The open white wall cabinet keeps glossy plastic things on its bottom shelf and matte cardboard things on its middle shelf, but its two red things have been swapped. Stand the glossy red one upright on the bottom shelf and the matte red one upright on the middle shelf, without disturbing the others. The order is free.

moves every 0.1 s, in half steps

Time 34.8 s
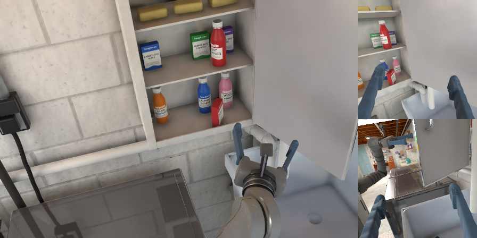C537 R647676424400507498498502600124e715755431 L539641418526507596593527474124e476700328

L500500500500500500460
L499496513500496498460
L495490532499492496460
L490480562498484492500
L485472592499476488460
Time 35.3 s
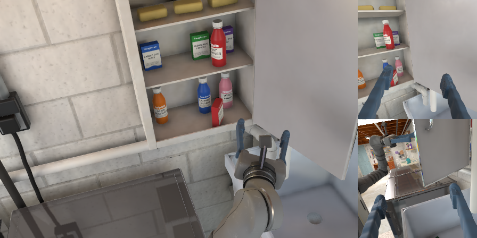C537 R647676424400507498498502600124e715755431 L538639424521507598595524478082e476698331

L481466611498470484483
L480462624498466484500
L479462628498466484500
L477462631498466484500
L478464633500466484500e552434582
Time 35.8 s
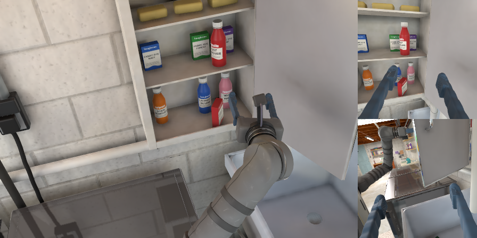C537 R647676424400507498498502600124e715755431 L533632450500508600599512499078e484686349

L478466633501468485500e554420565
L476468633501468485500e555408549
L473472632499470486500e559402542
L471476630499474488500e564406538
L471480628500478490500e569414539
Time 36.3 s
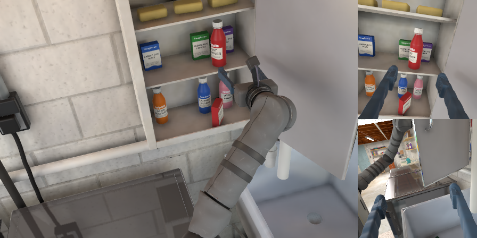C537 R647676424400507498498502600124e715755431 L529626477481511598598503519078e495668360

L474486615501484494500e564438538
L477492594501490496500e553460535
L482498564501494498500e535480525
L490500535e518490514
hold
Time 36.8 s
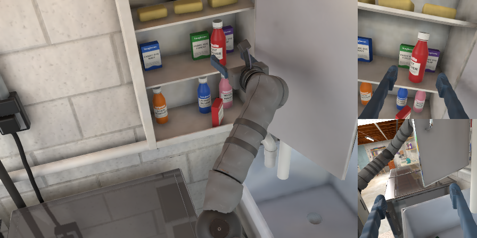C537 R647676424400507498498502600124e715755431 L525625492475511596597500525078e505660367

L499500504
hold
hold
L497504513
L495506530500502500500
L492512551
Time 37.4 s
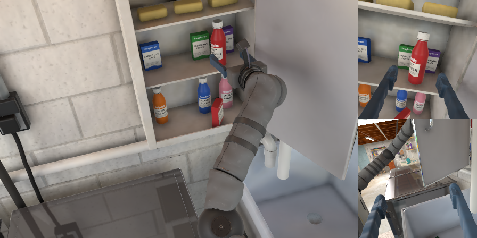C537 R647676424400507498498502600124e715755431 L524625495475511596597500525078e506660368

L488512562
L488512562
L490510552
L491506533
hold
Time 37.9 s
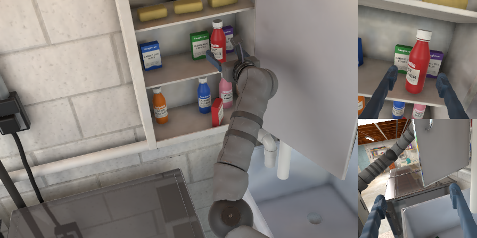C537 R647676424400507498498502600124e715755431 L522627506476511596597500525078e513662375

hold
hold
hold
L496502517
L492504535500502500500
L488506554
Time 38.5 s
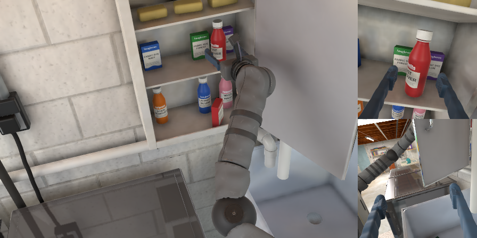C537 R647676424400507498498502600124e715755431 L521628509476511596597500524078e515663377

L486506561
L486506555
L490506545
L492504529
hold
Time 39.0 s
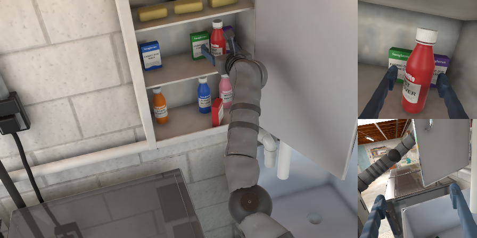C537 R647676424400507498498502600124e715755431 L519629519476511597597500524078e525663384

L499500504
L500500500502498500460
L500500500500500500460
L500500500500500500460
hold
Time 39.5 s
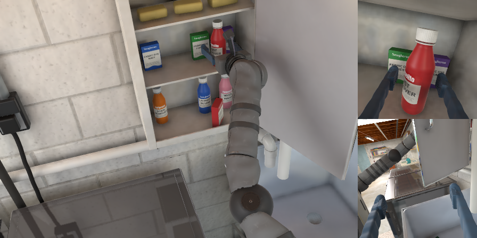C537 R648676424400507498498502600124e715755431 L519629519476511597597500524076e525663384

L500500500500500500460
L500500500500500500460
L500500500500500500490
L500500500500500500490
L500498500500500500490
L500488500
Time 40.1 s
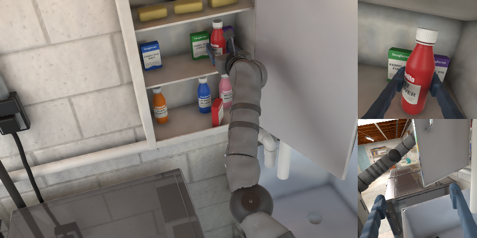C537 R647676424400507498498502600124e715755431 L519629519476511597597500524041e525663384

L500478500
L500476498
L501484498
hold
hold
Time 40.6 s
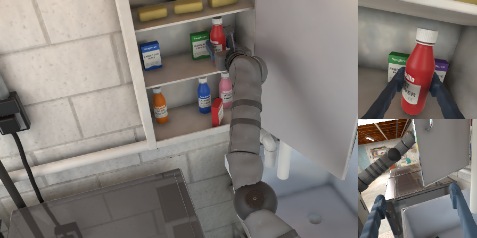C537 R647676424400507498498502600124e715755431 L519626519476511597597500524041e528661385

hold
L500498500
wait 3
L497498480500502500500
L495496454500504500500
L489496418500510500500
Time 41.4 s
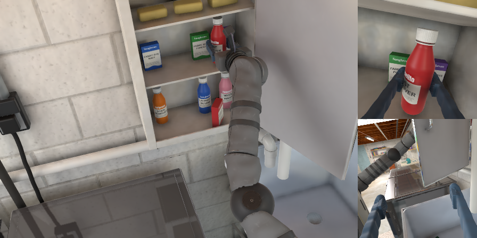C537 R648676424400507498498502600124e715755431 L519625517477511597597500523041e524662383

L485498391500514500500
L480506371500518500500
L477518366498520500500
L465548387498522499500
L454580416498524499500
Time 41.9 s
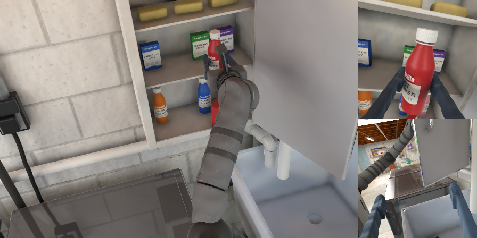C537 R648676424400507498498502600124e715755431 L515626495486510599599500514041e498668364

L444610447498524499500
L441624467500522500500
L441628477500522500500
L440632481500522500500
L439630484500522500500
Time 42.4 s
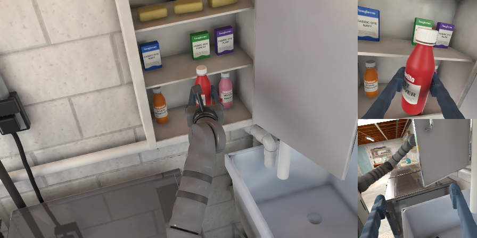C537 R648676424400507498498502600124e715755431 L503651485503511599600500497041e484688351

L438630490500522500500
L444622513500520500500
L453608544500518500500
L472578581
L488548606
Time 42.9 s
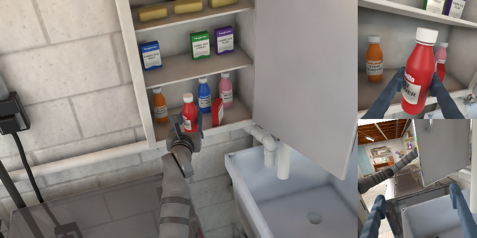C537 R647676424400507498498502600124e715755431 L492675490517511598599500483041e483703350

L501532617
L507526616
L507530599
L507536581
L504538551
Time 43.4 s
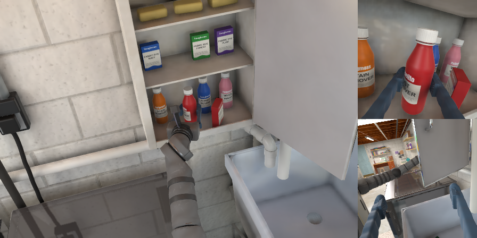C537 R647676424400507498498502600124e715755431 L493682511518511598598500482041e496703370

L502532526
L502520510500500500500
hold
hold
hold
